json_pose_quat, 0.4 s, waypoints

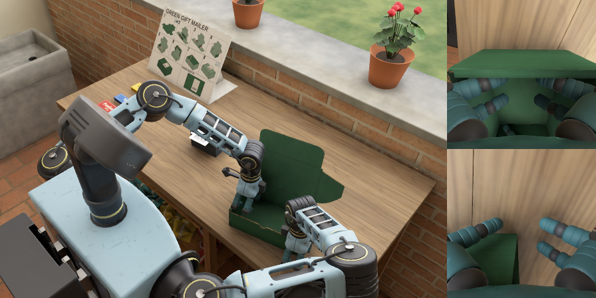R 471 -197 4, 4 -8 -100, -96 -27 -2, 43, tips 19 -30 114, 19 29 114, -19 29 113, -19 -30 114. L 486 16 54, 1 1 -100, 96 27 1, 30, tips 18 24 108, 19 -23 107, -19 -25 110, -19 25 110. Base. Camera -128 -483 1045, 52 51 -69, 70 -71 0
{"right": {"position": [0.471, -0.197, 0.004], "rotation": [0.019, 0.797, -0.602, 0.038], "gripper": 0.043, "thumb": [0.019, -0.030, 0.114], "index": [0.019, 0.029, 0.114], "middle": [-0.019, 0.029, 0.113], "ring": [-0.019, -0.030, 0.114]}, "left": {"position": [0.486, 0.016, 0.054], "rotation": [0.000, 0.602, 0.798, 0.004], "gripper": 0.030, "thumb": [0.018, 0.024, 0.108], "index": [0.019, -0.023, 0.107], "middle": [-0.019, -0.025, 0.110], "ring": [-0.019, 0.025, 0.110]}, "base": [0.000, 0.000, 0.000]}

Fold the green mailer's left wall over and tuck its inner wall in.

{"right": {"position": [0.474, -0.196, 0.002], "rotation": [0.019, 0.797, -0.603, 0.038], "index": [0.019, 0.030, 0.114], "middle": [-0.019, 0.030, 0.113], "ring": [-0.019, -0.029, 0.114]}, "left": {"position": [0.490, 0.017, 0.056], "rotation": [0.003, 0.602, 0.798, -0.001], "gripper": 0.036, "thumb": [0.018, 0.026, 0.110], "index": [0.019, -0.027, 0.112], "middle": [-0.019, -0.025, 0.109], "ring": [-0.019, 0.025, 0.109]}, "base": [0.000, 0.000, 0.001]}
